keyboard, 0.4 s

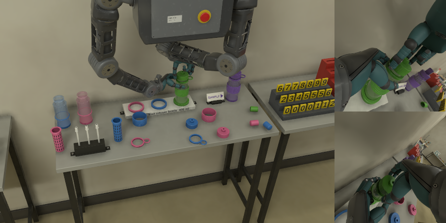R 94 1016 1603, 3 100 -3, 85 -1 52, 71, tips 15 3 124, 24 89 125, 6 90 125, -10 42 59. L 92 1067 1603, 95 31 11, 11 0 -99, 60, tips 15 -9 125, 24 -84 125, 6 -84 125, -10 -43 56. Base. Camera 1213, 1 62 79, 100 -1 0

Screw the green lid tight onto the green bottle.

R> a1 r1 w2 q38 thumb 0 1 0 ring 0 -1 4 L> x15
